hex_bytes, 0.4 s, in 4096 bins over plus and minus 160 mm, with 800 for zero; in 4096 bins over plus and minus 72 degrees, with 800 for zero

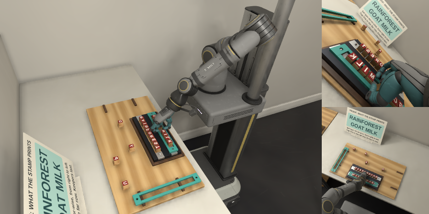R 34 720 721, 0 100 0, -92 0 -39, 9, tips 14 24 87, 15 55 88, 5 37 59. Base. Camera 754, 3 63 77, 100 -5 0

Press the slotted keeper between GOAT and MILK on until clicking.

8037FD76C800800800F127FB7EC8098008008008078017EF800800800
